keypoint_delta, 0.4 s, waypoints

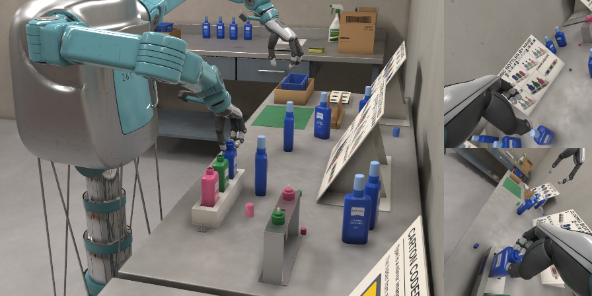R 15 507 1420, -1 100 -1, 63 1 78, 30, tips 15 25 124, 21 69 125, 3 69 125. L 191 340 1712, 0 100 0, -85 0 52, 48, tips 15 -15 124, 21 -78 125, 4 -78 125. Base. Camera 649, 0 34 94, 100 1 0

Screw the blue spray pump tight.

R503498499519500489482499517t500500500i500501500m501500500 L500500501
